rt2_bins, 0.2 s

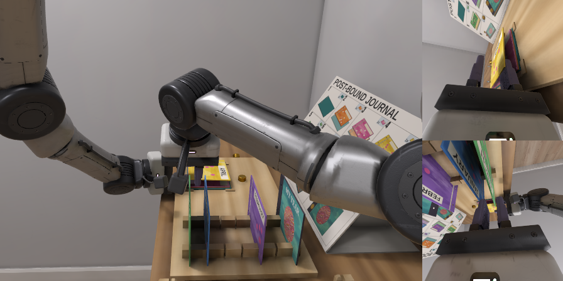R 222 74 154, 37 0 -93, 0 100 0, 18. L 431 70 54, 26 -96 -7, -10 4 -99, 34. Base. Camera -343 84 452, 92 -8 -38, -7 -100 3

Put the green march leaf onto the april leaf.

0 128 128 104 128 128 128 207 115 133 129 128 128 128 164 128 128 128
